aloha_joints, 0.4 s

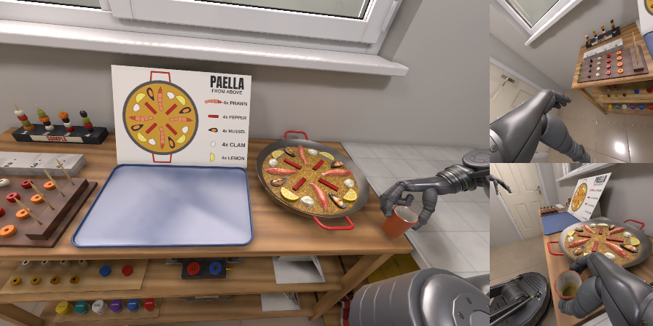R joints 111 124 -101 68 134 -107 -51, 110 -598 67, -20 64 -74, 95 30 0, 46, tips 15 12 124, 24 73 125, 6 73 125, -9 40 59, -21 40 54. L joints 75 76 -27 112 80 -98 28, 442 398 242, 0 0 -100, -100 0 0, 96, tips 15 12 123, 21 -106 124, 4 -106 125, -13 -107 122, -28 -104 102. Torso joints 189. Base. Head -39 34. Camera 137 -57 481, 56 -52 -65, -62 -78 10
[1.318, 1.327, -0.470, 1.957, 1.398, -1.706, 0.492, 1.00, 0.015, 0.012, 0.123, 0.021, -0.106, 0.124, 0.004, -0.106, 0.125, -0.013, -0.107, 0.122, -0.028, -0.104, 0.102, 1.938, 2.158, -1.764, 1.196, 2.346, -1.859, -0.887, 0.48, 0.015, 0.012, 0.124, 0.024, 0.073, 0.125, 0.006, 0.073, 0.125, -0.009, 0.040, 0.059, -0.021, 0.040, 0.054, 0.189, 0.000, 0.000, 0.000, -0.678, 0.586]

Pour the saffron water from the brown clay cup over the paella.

[1.317, 1.327, -0.470, 1.957, 1.398, -1.706, 0.492, 1.00, 0.015, 0.012, 0.123, 0.021, -0.106, 0.124, 0.004, -0.106, 0.125, -0.013, -0.107, 0.122, -0.028, -0.104, 0.102, 1.833, 2.130, -1.493, 1.216, 2.398, -1.946, -0.695, 0.32, 0.016, 0.035, 0.121, 0.023, 0.063, 0.123, 0.006, 0.060, 0.121, -0.010, 0.041, 0.057, -0.021, 0.041, 0.051, 0.189, 0.000, 0.000, 0.000, -0.675, 0.586]
